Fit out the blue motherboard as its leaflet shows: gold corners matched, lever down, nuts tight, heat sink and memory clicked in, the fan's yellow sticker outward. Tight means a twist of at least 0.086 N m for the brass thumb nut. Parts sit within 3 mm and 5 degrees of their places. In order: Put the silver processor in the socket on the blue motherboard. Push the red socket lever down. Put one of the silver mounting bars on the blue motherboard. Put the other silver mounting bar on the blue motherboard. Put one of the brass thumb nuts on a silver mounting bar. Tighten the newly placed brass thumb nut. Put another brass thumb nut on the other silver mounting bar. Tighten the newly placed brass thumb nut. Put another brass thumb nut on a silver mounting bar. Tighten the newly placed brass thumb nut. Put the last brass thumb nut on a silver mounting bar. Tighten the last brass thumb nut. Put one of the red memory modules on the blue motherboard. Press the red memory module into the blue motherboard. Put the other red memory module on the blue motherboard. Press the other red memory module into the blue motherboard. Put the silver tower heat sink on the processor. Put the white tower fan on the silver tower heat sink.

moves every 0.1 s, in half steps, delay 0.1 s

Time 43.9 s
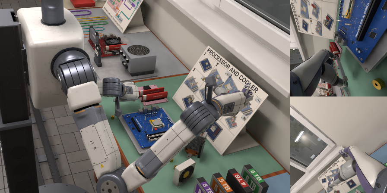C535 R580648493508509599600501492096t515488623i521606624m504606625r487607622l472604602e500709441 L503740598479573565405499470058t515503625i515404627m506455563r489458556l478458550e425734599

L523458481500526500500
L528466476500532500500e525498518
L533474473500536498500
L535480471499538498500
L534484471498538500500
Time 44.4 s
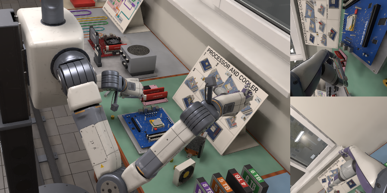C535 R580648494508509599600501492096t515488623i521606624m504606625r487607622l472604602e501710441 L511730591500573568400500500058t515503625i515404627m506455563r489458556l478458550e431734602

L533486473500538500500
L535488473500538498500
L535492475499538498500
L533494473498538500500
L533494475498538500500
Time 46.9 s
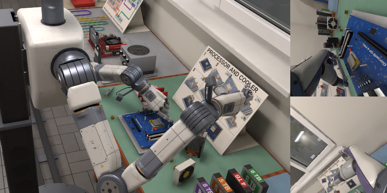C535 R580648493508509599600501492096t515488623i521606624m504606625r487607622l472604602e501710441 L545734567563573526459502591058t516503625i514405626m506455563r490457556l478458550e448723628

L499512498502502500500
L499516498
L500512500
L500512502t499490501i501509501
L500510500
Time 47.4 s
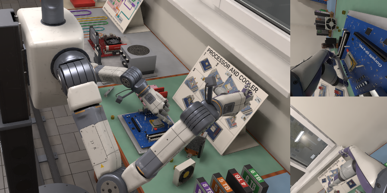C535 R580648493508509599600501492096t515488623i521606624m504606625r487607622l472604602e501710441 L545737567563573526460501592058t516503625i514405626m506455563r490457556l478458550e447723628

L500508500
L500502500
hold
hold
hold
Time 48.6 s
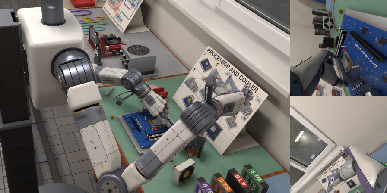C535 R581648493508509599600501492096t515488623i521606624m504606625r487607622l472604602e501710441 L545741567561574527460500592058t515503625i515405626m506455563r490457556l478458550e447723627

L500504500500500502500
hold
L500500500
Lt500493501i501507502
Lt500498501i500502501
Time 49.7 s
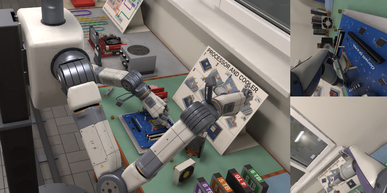C535 R580648493508509599600501492096t515488623i521606624m504606625r487607622l472604602e501710441 L545742566560575527460500591063t514506624i515402626m506455563r490457556l478458550e447723627

L500472500
L500460500
L500460500t500501500i500498499m500501505r500502503l500501503
L500472500i500497499m500502507r500501503
Li500496499m500502507r500502506l501502506
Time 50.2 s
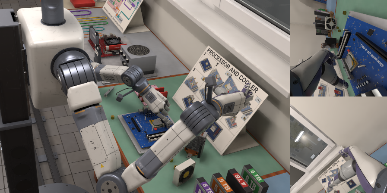C535 R580648493508509599600501492096t515488623i521606624m504606625r487607622l472604602e501710441 L544734566561575527460500591062t514507624i515404627m506456565r490458558l478459552e450722628

L500498500m500500506r500501504l501501503
Lm500500505
Li500498499r500500502l500500502
Lr500500502
Lr500500502
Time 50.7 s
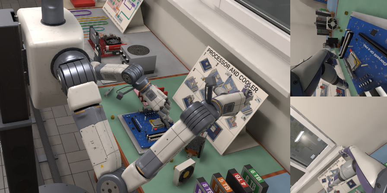C535 R580648493508509599600501492096t515488623i521606624m504606625r487607622l472604602e501710441 L545734567560575527460500591063t514507624i515402626m506457574r490459563l478461557e450722628

Lr500500502l501500502
hold
hold
L485486513500506500500t501505498i501491497r500501501
L468474530500512500500
L449474552500518498500t500504499
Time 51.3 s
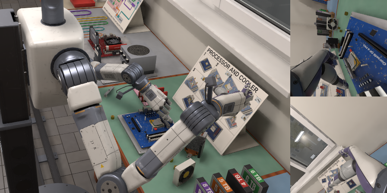C535 R581648493508509599600501492096t515488623i521606624m504606625r487607622l472604602e501710441 L542732568561575525462500593065t515509624i515402626m506457574r490460566l479461559e449720633

L431482566500524498500t500502500i500494498
L421488574500528500500
L421494576500530500500
L422498576500530500500
L421502576500530500500
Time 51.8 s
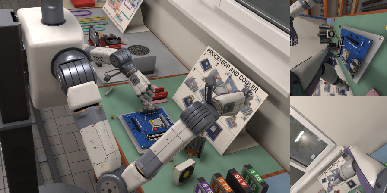C535 R580648493508509599600501492096t515488623i521606624m504606625r487607622l472604602e501710441 L524728585566574511485499599070t515512623i516397625m506457574r490460566l479461559e428704659

L421506574500530500500
L421508576498530500500
L423510576498530500500
L424512577500528500500
L425516575500528500500
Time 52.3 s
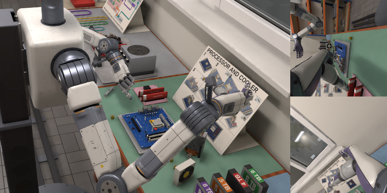C535 R580648493508509599600501492096t515488623i521606624m504606625r487607622l472604602e500710441 L503730603567574492511500599070t515512623i516397625m506457574r490460566l479461559e406677673

L425520575500528500500
L427526573498528500500
L430534570498526500500
L446540553500520500500
L466540533500514500500
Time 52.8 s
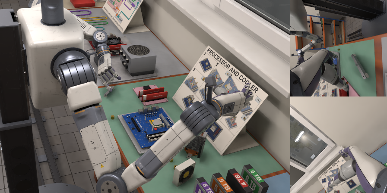C535 R580648493508509599600501492096t515488623i521606624m504606625r487607622l472604602e501710441 L483737622564573475536500593070t515512623i516397625m506457574r490460566l479461559e394663673

L484526517
hold
L500502500
hold
hold
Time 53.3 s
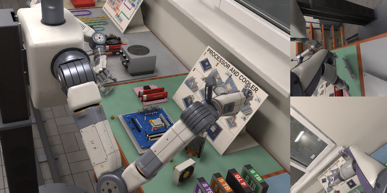C535 R580648493508509599600501492096t515488623i521606624m504606625r487607622l472604602e501710441 L481740624563573473539501592070t515512623i516397625m506457574r490460566l479461559e394663673

hold
hold
L500516500502502500500
L500532500
L500538500
L500530500
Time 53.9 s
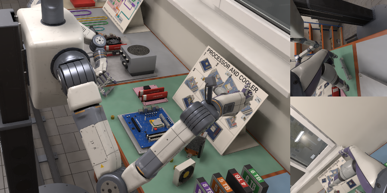C535 R580648493508509599600501492096t515488623i521606624m504606625r487607622l472604602e501710441 L481745624562573473540500592070t515512623i516397625m506457574r490460566l479461559e395667673

L500518500
hold
hold
hold
Lt500495502i499505501
hold
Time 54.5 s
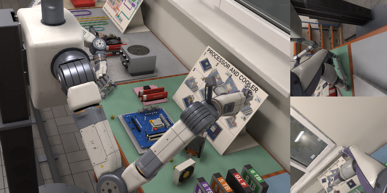C535 R580648493508509599600501492096t515488623i521606624m504606625r487607622l472604602e501710441 L481748624562574473540500592069t515511623i515399625m506457574r490460566l479461559e396669672

Li500504500
Li500496499
Lt500493502i500499500m500500499r500500499
Lt500491502i500502500m500500497r500500497l500500498
Lt500491502i500506501
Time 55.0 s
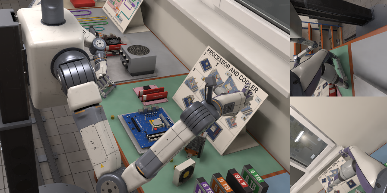C535 R580648493508509599600501492096t515488623i521606624m504606625r487607622l472604602e501710441 L481748624562573473540500592060t515505625i515403626m506457572r490460564l479461558e396669672

Lt500492502i500508502m500500497r500500497l501500497
Lt500491501i500510502m500500497r500500497
Lm500500497l501499498
Lm500500497r500500497l500500498
L500494500m500500497l500500498
L500484500m500500497r500499497l500500498
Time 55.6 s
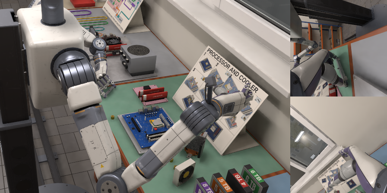C535 R580648493508509599600501492096t515488623i521606624m504606625r487607622l472604602e501710441 L481748624562574473540500592058t515504625i515404626m506457568r490460560l479460555e395669673

L500470500
L500462500t500491502m500499497r500499498l500499498
L500468502
L500482500
Lm500499499r500499499l500499499
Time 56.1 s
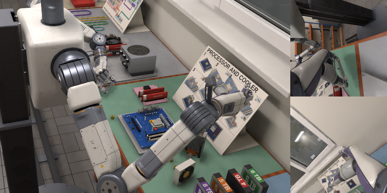C535 R580648493508509599600501492096t515488623i521606624m504606625r487607622l472604602e501710441 L481740624562574473540500592059t515504625i515404627m506456563r490459557l478459552e394664673

hold
hold
Lr499499499
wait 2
L509486486500496500500
L522472468500490500500
L538470445500482500500
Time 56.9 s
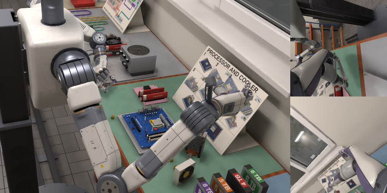C535 R580648494508510599600501492096t515488623i521606624m504606625r487607622l472604602e501710441 L482738622563574475538500593060t515504625i515404627m506455563r489458556l478458551e395664673

L550474427500474500500
L555480416500470500500
L557482417500470498500
L557486415500472498500
L557488417500472500500
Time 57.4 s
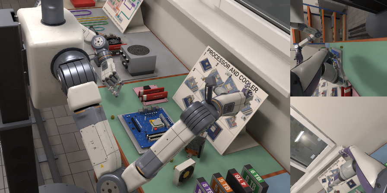C535 R580648494508510599600501492096t515488623i521606624m504606625r487607622l472604602e501710441 L496733604567573490515499599060t515504625i515404627m506455563r489458556l478458551e404678672

L557490415500472500500
L559492415500470500500
L559494413498468500500
L558496417500468500500
L559498415500468500500
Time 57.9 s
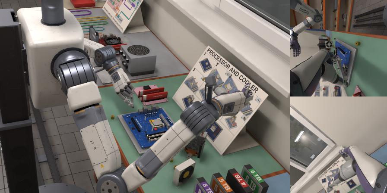C535 R580648494508510599600501492096t515488623i521606624m504606625r487607622l472604602e501709441 L513731580567574510486500599060t515504625i515404627m506455563r489458556l478458551e422708655

L559500413500470500500e569600370
L556506419500472500500e561580371
L553510422502472500500e555560377
L538518445502480500500
L519524470502490500500
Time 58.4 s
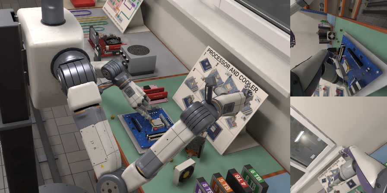C535 R581648493508510599600501492096t515488623i521606624m504606625r487607622l472604602e500709441 L526731561563574525464500593060t515504625i515404627m506455563r489458556l478458551e438727625

L505522489500496500500
hold
hold
hold
hold
